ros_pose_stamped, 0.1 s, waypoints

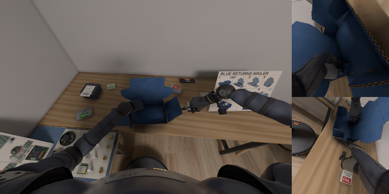R 433 -324 99, -6 -20 -98, 29 93 -21, 0, tips 30 83 88, 31 147 92, 5 40 64, -10 38 59, -21 38 54. L 504 72 47, 45 33 -83, -40 91 14, 0, tips 18 -43 124, 23 -56 126, 5 -52 125, -12 -48 120, -28 -50 110. Base. Head -1 52. Camera 125 -1 664, 61 -1 -79, -1 -100 0
right_pose: {position: {x: 0.4325, y: -0.3242, z: 0.0991}, orientation: {x: -0.150, y: -0.983, z: 0.106, w: 0.013}}
right_gripper: {position: 0.0000}
right_thumb: {thumb_x: 0.0300, thumb_y: 0.0834, thumb_z: 0.0876}
right_index: {index_x: 0.0307, index_y: 0.1474, index_z: 0.0918}
right_middle: {middle_x: 0.0052, middle_y: 0.0398, middle_z: 0.0639}
right_ring: {ring_x: -0.0102, ring_y: 0.0378, ring_z: 0.0589}
right_little: {little_x: -0.0212, little_y: 0.0377, little_z: 0.0543}
left_pose: {position: {x: 0.5042, y: 0.0717, z: 0.0466}, orientation: {x: -0.175, y: 0.940, z: 0.124, w: 0.265}}
left_gripper: {position: 0.0000}
left_thumb: {thumb_x: 0.0178, thumb_y: -0.0426, thumb_z: 0.1241}
left_index: {index_x: 0.0231, index_y: -0.0556, index_z: 0.1260}
left_middle: {middle_x: 0.0050, middle_y: -0.0517, middle_z: 0.1252}
left_ring: {ring_x: -0.0117, ring_y: -0.0482, ring_z: 0.1203}
left_little: {little_x: -0.0279, little_y: -0.0501, little_z: 0.1096}
base: {forward: 0.0000, left: 0.0000, turn_left: 0.000}
head: {pan: -0.010, tilt: 0.911}

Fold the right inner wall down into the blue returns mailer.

right_pose: {position: {x: 0.4329, y: -0.3238, z: 0.0990}, orientation: {x: -0.150, y: -0.983, z: 0.102, w: 0.014}}
right_thumb: {thumb_x: 0.0305, thumb_y: 0.0834, thumb_z: 0.0869}
right_index: {index_x: 0.0327, index_y: 0.1492, index_z: 0.0884}
right_middle: {middle_x: 0.0052, middle_y: 0.0398, middle_z: 0.0638}
right_ring: {ring_x: -0.0104, ring_y: 0.0377, ring_z: 0.0590}
right_little: {little_x: -0.0202, little_y: 0.0376, little_z: 0.0548}
left_pose: {position: {x: 0.5037, y: 0.0726, z: 0.0463}, orientation: {x: -0.172, y: 0.940, z: 0.124, w: 0.267}}
left_thumb: {thumb_x: 0.0210, thumb_y: -0.0798, thumb_z: 0.1020}
left_index: {index_x: 0.0189, index_y: -0.0336, index_z: 0.1157}
left_middle: {middle_x: 0.0050, middle_y: -0.0406, middle_z: 0.1191}
left_ring: {ring_x: -0.0111, ring_y: -0.0442, ring_z: 0.1183}
left_little: {little_x: -0.0278, little_y: -0.0501, little_z: 0.1096}
base: {forward: 0.0000, left: 0.0000, turn_left: -0.001}
head: {pan: 0.002, tilt: 0.907}
